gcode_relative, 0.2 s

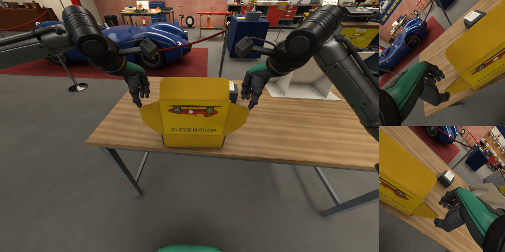R 529 -174 1023, -3 1 -100, 100 3 -3, 39, tips 15 20 124, 21 73 126, 4 73 125, -12 75 122, -27 76 109. L 531 169 1023, -2 0 -100, -100 6 2, 39, tips 15 -20 124, 21 -74 125, 4 -74 125, -13 -75 121, -28 -76 109. Base. Head 2 35. Camera 155 2 1269, 71 2 -70, 3 -100 0

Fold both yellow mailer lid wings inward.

T1 G91 G1 X-0.2 Y0.9 Z-23.4 A0.0 B0.7 C0.0 S29.3
T1 M100 (thumb) 0.1 3.8 0.0
T1 M100 (index) 0.0 -4.4 0.0
T1 M100 (middle) 0.0 -3.2 0.0
T1 M100 (ring) -0.5 -4.5 0.0
T1 M100 (little) 0.0 -3.8 0.0
T2 G91 G1 X-1.0 Y0.8 Z-23.6 A0.0 B0.8 C0.2 S29.9
T2 M100 (thumb) -0.1 -3.6 0.0
T2 M100 (index) 0.0 3.2 0.0
T2 M100 (middle) 0.0 3.8 0.0
T2 M100 (ring) 0.0 4.0 0.0
T2 M100 (little) 0.0 3.3 0.0
